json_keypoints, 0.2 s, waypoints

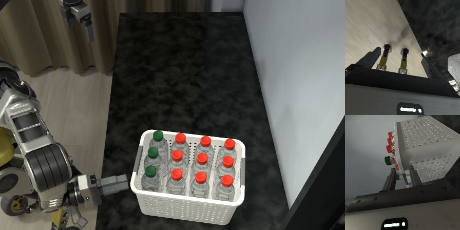R 152 -517 907, 86 -51 0, 0 0 -100, 34. L 403 -24 1041, 0 0 -100, 0 -100 0, 110. Camera -133 -981 1869, 46 43 -78, 69 -72 1
{"right": {"points": [49.0, -455.7, 907.2, 152.3, -516.9, 933.8, 152.1, -517.0, 879.9]}, "left": {"points": [403.0, -23.9, 1160.7, 403.1, -88.9, 1040.8, 402.9, 41.1, 1040.7]}}

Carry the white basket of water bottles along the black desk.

{"right": {"points": [48.8, -455.1, 910.4, 152.0, -516.5, 936.8, 151.8, -516.5, 882.8]}, "left": {"points": [402.9, -23.9, 1160.9, 403.0, -88.9, 1040.9, 402.8, 41.1, 1040.9]}}
